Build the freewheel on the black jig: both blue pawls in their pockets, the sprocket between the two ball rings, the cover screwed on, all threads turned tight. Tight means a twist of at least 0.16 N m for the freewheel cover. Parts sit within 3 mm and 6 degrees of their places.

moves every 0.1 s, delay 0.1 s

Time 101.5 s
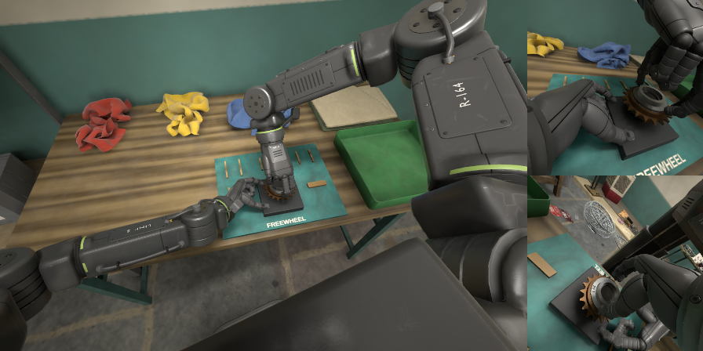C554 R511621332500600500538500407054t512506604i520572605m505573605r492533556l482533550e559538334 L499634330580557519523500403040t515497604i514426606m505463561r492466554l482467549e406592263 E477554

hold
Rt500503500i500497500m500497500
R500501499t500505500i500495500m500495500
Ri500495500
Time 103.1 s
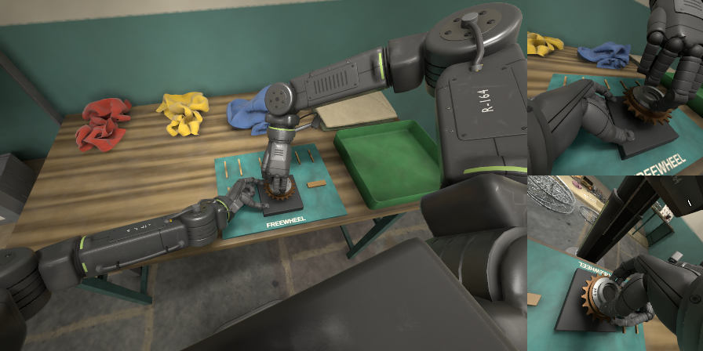C554 R511621332501600500468501405038t511510604i520561605m505562605r492533554l482533548e578545330 L499634330580557519523500403040t515496604i514426606m505463561r492466554l482467549e406592263 E477554

R499500501500566501500t504513499r500500498e553515471
R499500501500549501500t507512499m499492498r500500498l500500498
R499500501500529501500
Rt510512499i497494499m499491498r500500498l500500498
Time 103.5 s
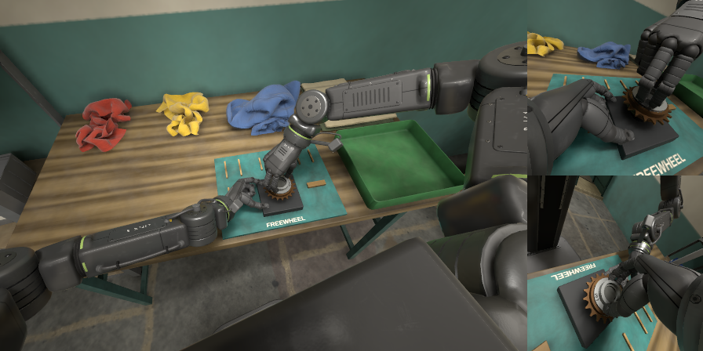C554 R510622332501600500418501443037t509512604i522560605m506563605r492533551l482533546e591549323 L499634331580557519523500403040t515496604i514425605m505463561r492466554l482467549e406592263 E477554

hold
Rt505512499r500500498l500501498
hold
R499500501501501500500t503509499i499495499m499493498
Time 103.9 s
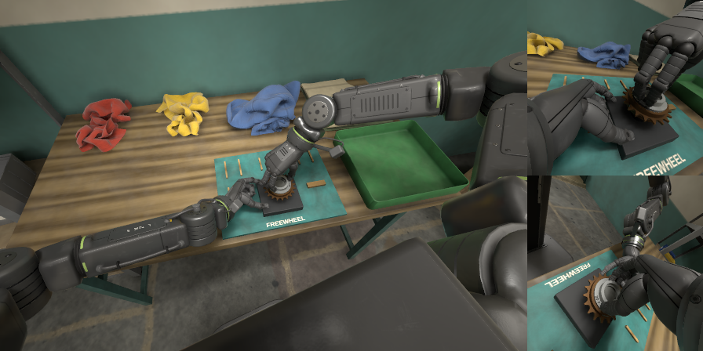C554 R510622332500600500414500449037t512512605i520560606m506563605r492533549l482534544e592549323 L499634331580557519523500403040t515496604i514425605m505463561r492466554l482467549e406592263 E477554

R499499502501504500500t501503500i500498500m500498500l500499500
R499498502500508500500t500499500i500501500m500501500r500500501l500499501
R499498502500516500500t500499500i500501500m500501500
R499498501500525500500t500498500i500501500m500502500e515502489
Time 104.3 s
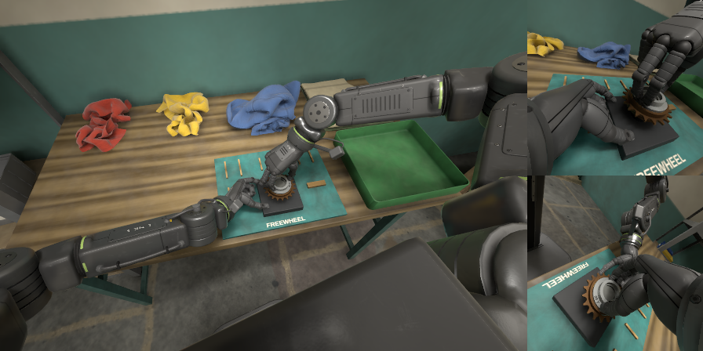C554 R510621333500600500410500456041t512510605i521563606m506564606r492533549l482533545e593549322 L499634330580557519523500403040t515497604i514426605m505463561r492466554l482467549e406592263 E477554

R500498500501537499500t500498500i499501500m500502500e519504485
R500499500501544500500t500495500i499506500m500506500r500500501l500500501
R499500499500536501500t500495500i499511499m500507500r500500502l500500502
R498501499t501498500i499511499l500500503
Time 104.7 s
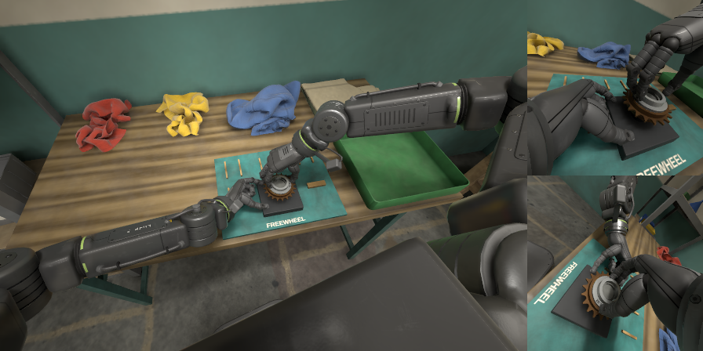C554 R510622333501600500400501495051t512506605i520569606m506570606r492533551l482533546e599550317 L499634330580557519523500403040t515497604i514426605m505463561r492466554l482467549e406593263 E477554

Ri499505500r500501503
Ri500499500m499501500r500501503l500500502
Rr500501503
Rr500500502l500500501
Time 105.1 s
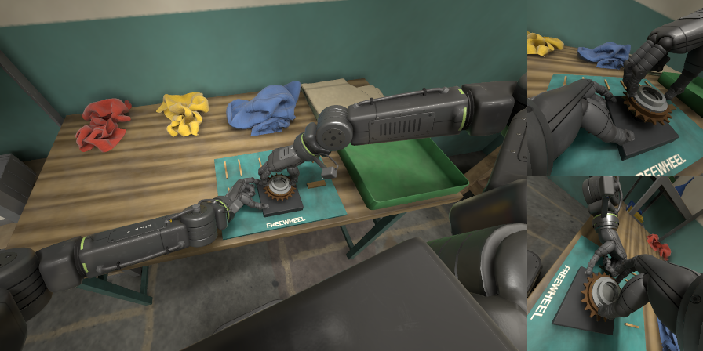C554 R510622333500600500400500503055t513506605i520573605m505572606r492534554l482533548e599550317 L499634330580557519523500403040t515497604i514426606m505463561r492466554l482467549e406593263 E477554

Rl501500502
hold
Rt500502500i500497500m500497500
Rt500504500i500495500m500495500
Rt500504500i500495500m500495500
Rt500504500i500495500m500495500
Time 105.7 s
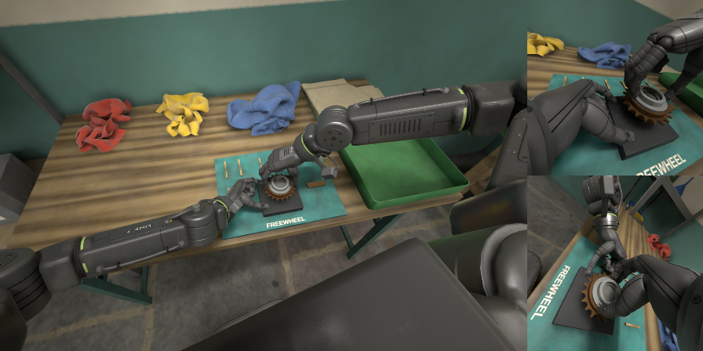C554 R510622333500600500400500503048t513508605i520569605m505569606r492534555l482533550e600550317 L499634330580557519523500403040t515497604i514426605m505463561r492466554l482467549e406593263 E477554

Rt500504500i500495500m500494500
Rt500504500i500495500m500499500
Rt500499500i500495500
Ri500495500
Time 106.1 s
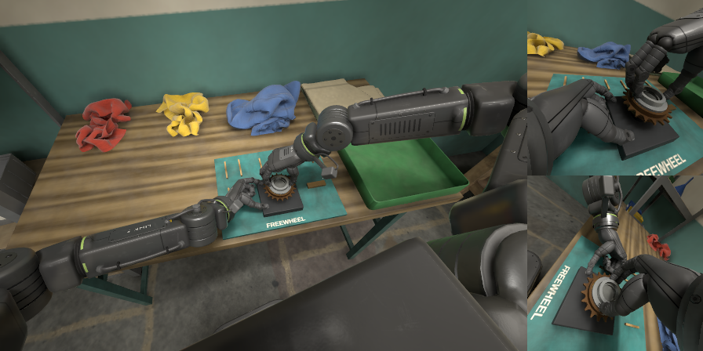C554 R510622333500600500400500503043t513510605i520563605m505567606r492534555l482533550e600550317 L499634330580557519523500403040t515497604i514426605m505463561r492466554l482467549e406593263 E477554

Rt500507499i499497499m500495498l500500499
Rt501523496i499490498m500488497r500500498l500500498
Rt503535490i498484495m500482494
Rt503537488i498482495m500481494r500500497l500500498
R500499499501501500500t504537487i498479494m500484494l500500498
R500499499501505500500r500500498
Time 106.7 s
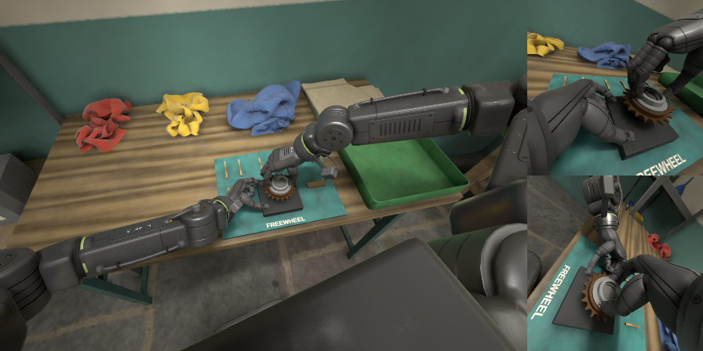C554 R510622333500600500400500503036t512513604i520562605m505562604r492534553l482533548e600550316 L499634330580557519523500403040t515497604i514426605m505463561r492466554l482467549e406593262 E477554

R500499499500509500500r500500498l501500498
R500500499500515500500r499500498
R500500499500519500500
R500500499500522500500t507537487m498483494r500500498l500500498
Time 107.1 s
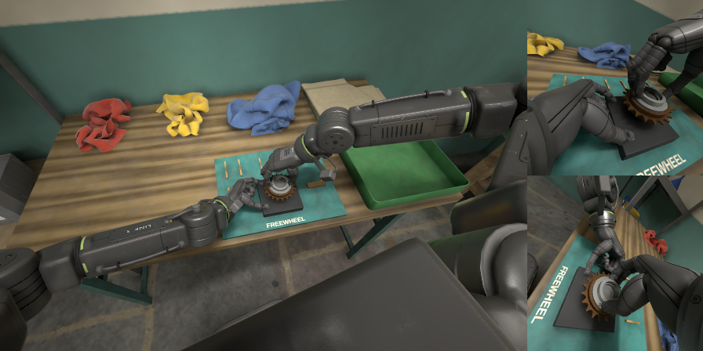C554 R510622333500600500401500514036t510513604i522561605m506562604r492533550l483533546e601551316 L499634330580557519523500403040t515497604i514426606m505463561r492466554l482467549e406593263 E477554

R499500500500523500500
R500500501500524500500t512536487m498482494r500501498
R500500501500525500500
R500500501501525500500t515536487l500501499
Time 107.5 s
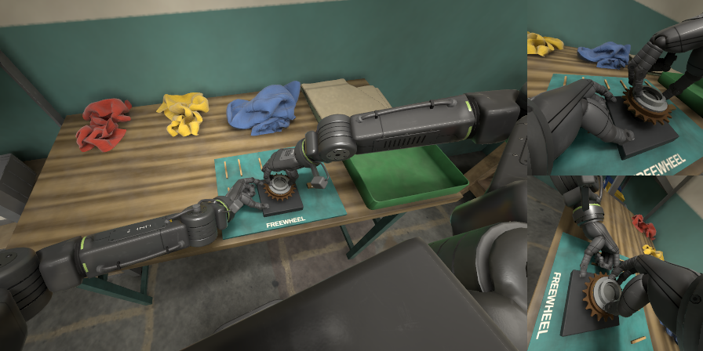C554 R510622333500600500407500537035t506514604i523560605m504563605r492534548l482533544e601553315 L499634331580557519523500403040t515496604i514425605m505463561r492466554l482467549e406593263 E477554

R500499502501524500500
R500499502501518500500t516536487i494481494r500501499
R500499501500511500500
Rt519537486m500482493l500501499
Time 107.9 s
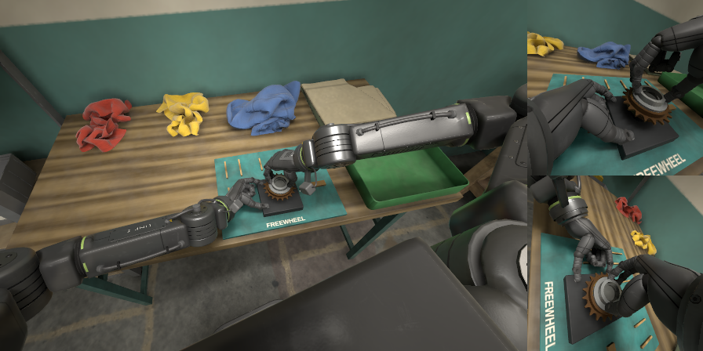C554 R510622333500600500417500556035t505514604i523560605m505563605r492535547l482534543e601554316 L499634331580557519523500403040t515496604i514425605m505463561r492466554l482467549e406593263 E477554

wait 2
Rt519538485i496479493m499484494r499501500
Rt515529491i497484495m499488496 Ll500500501
Rt506510499i499494499m500496499r500501500 L499499498t497500500i498498500m500500501
R499498498t500499500i500501500m501500500r501499500 L497495498t497503500i498496500r500500501
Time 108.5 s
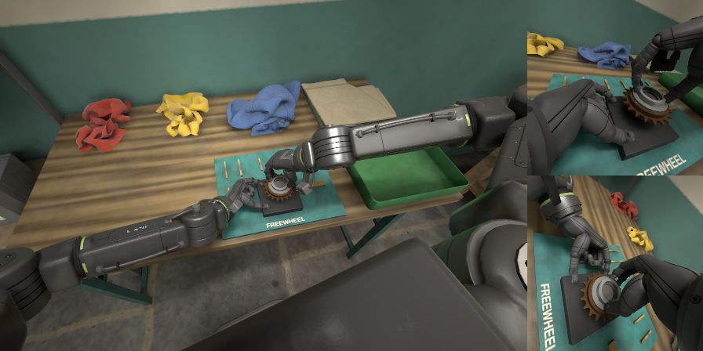C554 R510622333500600500419500558035t507514604i521561605m504561604r491536547l482535542e601554315 L499634330580557519523500403040t515497604i514426605m505463561r492466554l482467549e406593262 E477554

R499495498t500499500m501501500 L490486497t498505500i498494500m500500501
R500490498t501499500i500502500m500502500 L482478495t499505500i499495500m500500501
R500480498t501499500i500502500m500502500 L472472493
R502470500501501501500t502495500i500505500m500505500r500500501l500500501 L463471492
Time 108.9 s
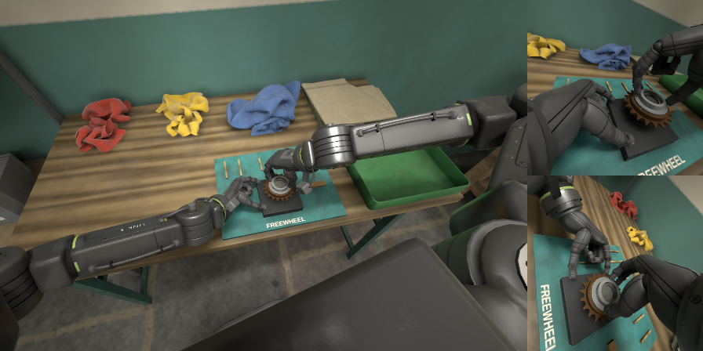C555 R510621333500600500419500559039t506511604i522563605m505563605r492535547l482535542e601554315 L496631329580557518523500403047t513501604i512420606m505463562r492466555l482467549e404590261 E477554

R511464507506504505500t503492500i499510500m500511500r500499503l500499503 L452471491501502499500e462464480
R523463517511507510500t504491500i499511500m500513500r499501504l500498505 L442473491501503499500
R537467526517511516500t504495500i499507500m500508500r499499505l500499503 L435474490500504499500
R547471533521514520500i499503500m500502500 L432474489500504498500
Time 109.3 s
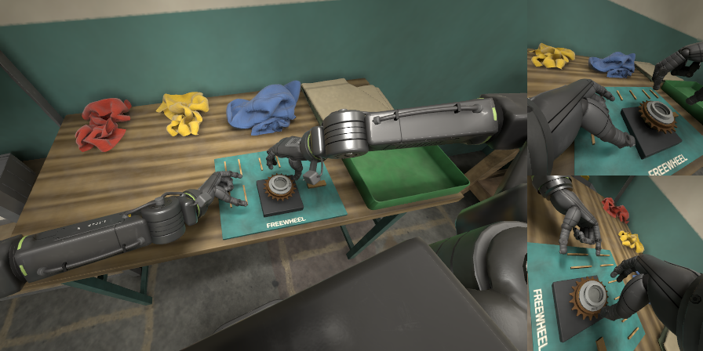C554 R514609337493600507422491562059t510503604i521574606m505575605r492535551l482533546e610553305 L480621327580557518521500402049t513502604i512419606m505463562r492466555l482467549e389576253 E477554

R552476536524516522500r500499503l500500501 L430474489500504498500
R553480536524516522500e527514434 L430474489500504498500
R546484531521514519500r500500502l500500501 L430475489500504498500
R536488524517510515500l501500501 L432476490500503498500
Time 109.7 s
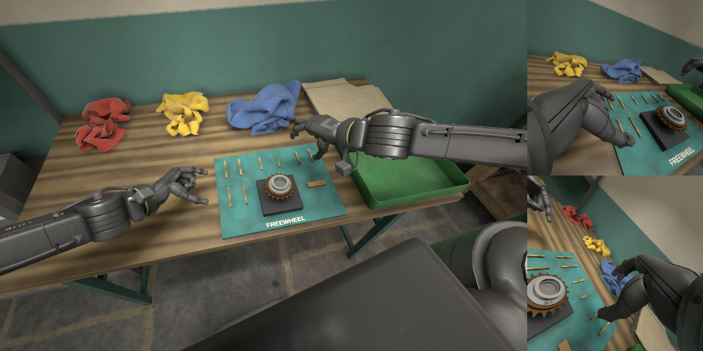C554 R529601350474591533440458568061t512502604i520575606m505576605r492534554l481533547e621557284 L459613323582556514517500401049t513502604i512419606m505463562r492466555l482467549e380561240 E477554

R523493514511506510500l501499502 L441479491500503499500
Rl500500501 L452483493500502499500
Rl500500501 L469489495
Rl500500501
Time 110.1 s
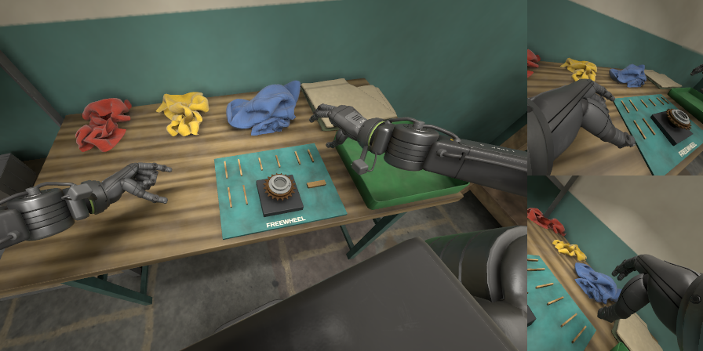C554 R536599355466583545450444566061t512502604i520575606m505576605r492534555l482533549e622560279 L443608320583554512514500401049t513502604i512419606m505463562r492466555l482467549e378551234 E477554

R501499500500501500500 L494497498500501500500
hold
hold
hold
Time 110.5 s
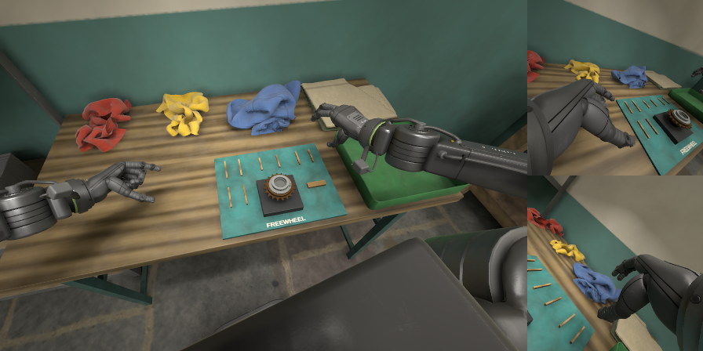C554 R536598356466582546451443566061t512502604i520575606m505576605r492534555l482533550e622560278 L439606320583554511514500401049t513502604i512419606m505463562r492466555l482467549e377548233 E477554

hold
hold
hold
hold
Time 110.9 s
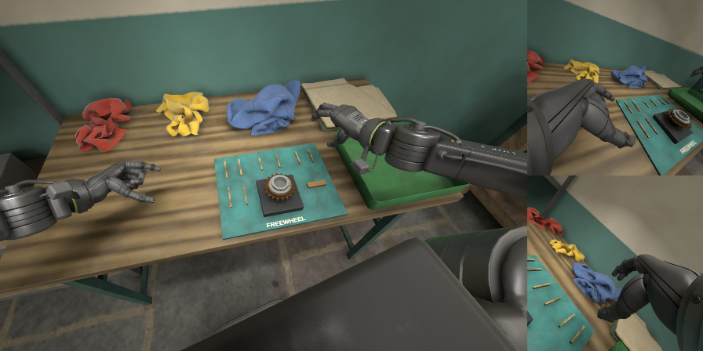C554 R536598356467582546451443566061t512502604i520575606m505576605r492534555l482533550e622560278 L439606320583554511513500401049t513502604i512419606m505463562r492466555l482467549e377547233 E477554

hold
hold
hold
hold
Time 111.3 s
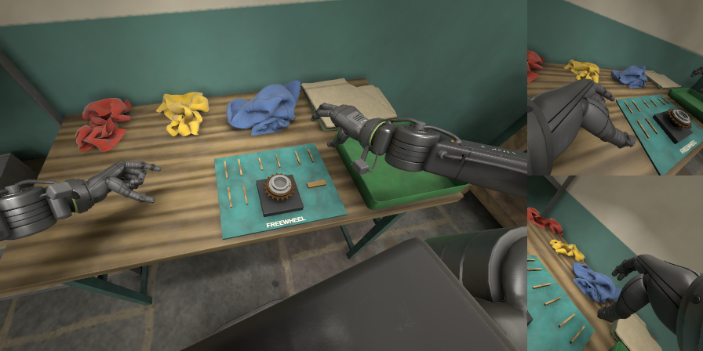C554 R536598356467583546451443566061t512502604i520575606m505576605r492534555l482533550e622560278 L439606320583554511513500401049t513502604i512419606m505463562r492466555l482467549e377547233 E477554

done
